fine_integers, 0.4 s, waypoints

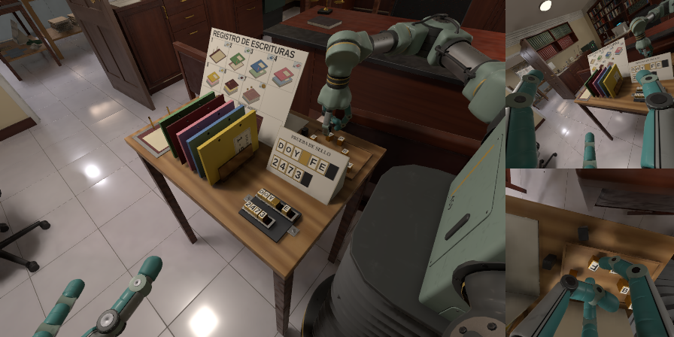R 424 -282 905, 0 0 -100, -92 40 0, 35, tips 0 29 102, 21 12 147, -21 12 147. L 433 389 1175, 54 -84 -7, -84 -54 -3, 142, tips 0 82 147, 71 -41 147, -71 -41 147. Camera 211 345 1411, 46 -51 -73, -80 -60 -8
42433,-28239,90482,-17275,26237,-1,3542,0,2891,10229,2098,1191,14679,-2075,1225,14701,43323,38905,117507,16796,-9477,15920,14210,0,8201,14657,7110,-4103,14653,-7109,-4104,14653

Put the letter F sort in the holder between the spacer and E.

42496,-28249,88348,-17168,26323,1,3587,0,2884,10231,2149,1235,14752,-2088,1224,14697,43360,38894,117495,16797,-9482,15919,14210,0,8202,14656,7111,-4104,14652,-7111,-4104,14652
